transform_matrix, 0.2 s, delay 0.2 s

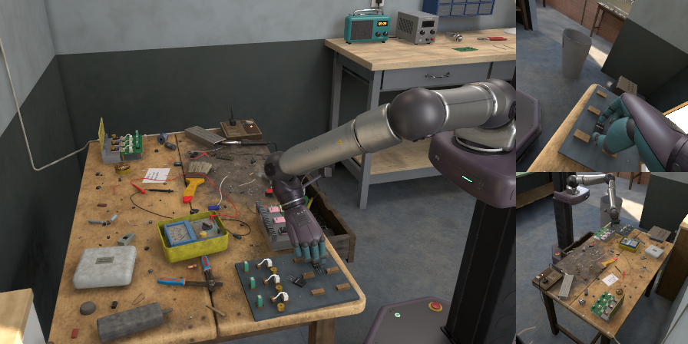R 506 54 28, -21 0 -98, -3 100 1, 11, tips 15 29 124, 15 65 126, 7 43 73, -10 40 65, -22 39 59. Base. Camera 860 867 714, -22 -86 -46, -97 25 -1
matrix: -0.977 -0.031 -0.211 0.506 -0.032 0.999 0.005 0.054 0.210 0.011 -0.978 0.028; gripper: 0.011; thumb: 0.015 0.029 0.124; index: 0.015 0.065 0.126; middle: 0.007 0.043 0.073; ring: -0.010 0.040 0.065; little: -0.022 0.039 0.059
base: 0.000 0.000 0.000

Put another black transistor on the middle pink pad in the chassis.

matrix: -0.977 -0.031 -0.211 0.506 -0.032 0.999 0.005 0.054 0.210 0.012 -0.978 0.032; gripper: 0.010; thumb: 0.015 0.028 0.125; index: 0.015 0.064 0.125; middle: 0.006 0.043 0.074; ring: -0.010 0.041 0.066; little: -0.021 0.039 0.058
